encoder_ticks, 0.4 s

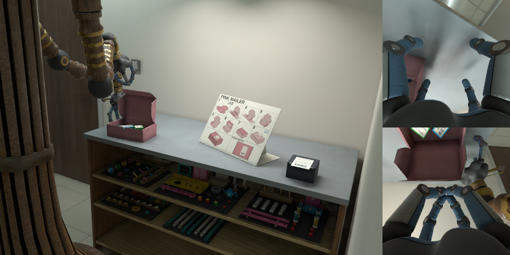R joints -19 13 -17 107 -14 -90 -16, 676 50 1127, 56 3 -83, 55 74 39, 7, tips 0 -13 177, 12 -1 178, 0 13 177, -12 1 178. L joints -4 31 0 49 10 -76 -109, 764 154 866, 6 -17 -98, 35 93 -14, 150, tips 0 85 179, 84 0 179, 0 -85 179, -84 0 179. Torso joints 644. Base. Camera -820 -1177 1447, 84 45 -29, 48 -88 4
1835,2198,1858,3266,1886,1022,1865,7,0,-13,177,12,-1,178,0,13,177,-12,1,178,2008,2401,2051,2604,2160,1186,808,150,0,85,179,84,0,179,0,-85,179,-84,0,179,644,0,0,2048

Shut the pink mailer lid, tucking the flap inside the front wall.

1843,2327,1893,3129,2001,916,1826,57,0,-39,179,39,-1,179,-2,39,178,-39,1,179,2008,2375,2054,2645,2157,1172,825,150,0,84,179,84,0,179,1,-85,178,-84,0,179,644,0,0,2048
